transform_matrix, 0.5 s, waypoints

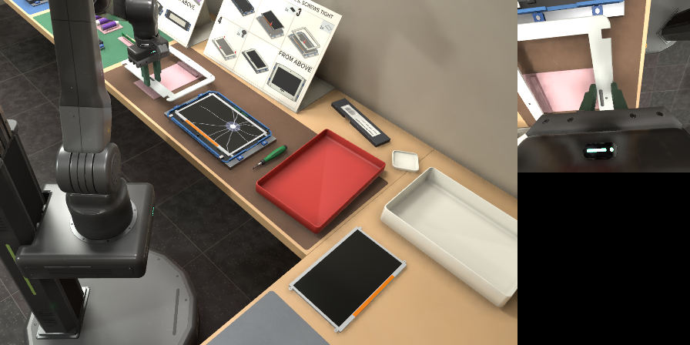R 145 430 48, 0 -1 -100, -75 -66 0, 26. Base. Camera 370 -765 900, 7 69 -72, 100 -4 5
matrix: 0.659 -0.753 0.000 0.145 -0.753 -0.659 -0.007 0.430 0.005 0.004 -1.000 0.048; gripper: 0.026
base: 0.000 0.000 0.000

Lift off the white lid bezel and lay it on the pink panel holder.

matrix: 0.658 -0.753 -0.003 0.140 -0.753 -0.658 0.000 0.437 -0.002 0.002 -1.000 0.025; gripper: 0.000
